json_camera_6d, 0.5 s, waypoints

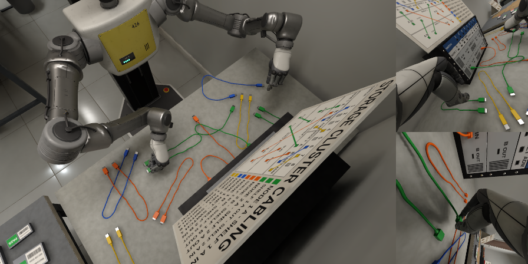R -199 156 898, -58 63 51, 55 77 -32, 4, tips 16 36 135, 17 64 137, 7 49 68, -11 46 60. L 305 -206 890, -7 59 80, 11 -80 59, 14, tips 15 -29 134, 16 -73 135, 7 -47 80, -11 -44 71. Base. Camera 941, -1 -38 -93
{"right": {"position": [-0.199, 0.156, 0.898], "rotation": [0.597, -0.097, 0.796, 0.550, 0.772, -0.319], "gripper": 0.004, "thumb": [0.016, 0.036, 0.135], "index": [0.017, 0.064, 0.137], "middle": [0.007, 0.049, 0.068], "ring": [-0.011, 0.046, 0.060]}, "left": {"position": [0.305, -0.206, 0.890], "rotation": [-0.991, -0.134, 0.008, 0.112, -0.797, 0.593], "gripper": 0.014, "thumb": [0.015, -0.029, 0.134], "index": [0.016, -0.073, 0.135], "middle": [0.007, -0.047, 0.080], "ring": [-0.011, -0.044, 0.071]}, "base": [0.000, 0.000, 0.000]}

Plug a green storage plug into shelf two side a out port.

{"right": {"position": [-0.100, 0.116, 0.881], "rotation": [0.364, -0.295, 0.884, 0.880, 0.420, -0.223], "gripper": 0.000, "thumb": [0.021, 0.062, 0.125], "index": [0.022, 0.039, 0.126], "middle": [0.007, 0.048, 0.069], "ring": [-0.011, 0.045, 0.061]}, "left": {"position": [0.305, -0.206, 0.891], "rotation": [-0.991, -0.134, 0.009, 0.113, -0.797, 0.593], "gripper": 0.015, "thumb": [0.015, -0.029, 0.134], "index": [0.016, -0.072, 0.135], "middle": [0.007, -0.047, 0.080], "ring": [-0.011, -0.044, 0.071]}, "base": [0.000, 0.000, 0.000]}
